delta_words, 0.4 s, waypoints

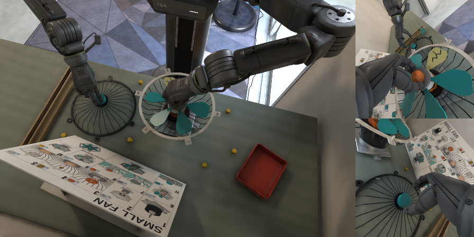R -248 631 387, 0 100 0, 37 0 -93, 55, tips 12 5 104, 20 73 106, 5 73 105, -8 34 56, -18 33 50. L 23 571 333, 2 100 0, 99 -2 -13, 25, tips 12 -22 104, 20 -60 105, 5 -59 105, -8 -34 55, -18 -33 50. Base. Camera 732, 3 90 42, 100 -4 0

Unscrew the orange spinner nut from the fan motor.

R right 0t500500500i500500500m500501500l501500500 L left 1 away 1 ccw 58 tipleft 1 close 17t502486496i499509498m500510497r500500497l501500497 B500500500
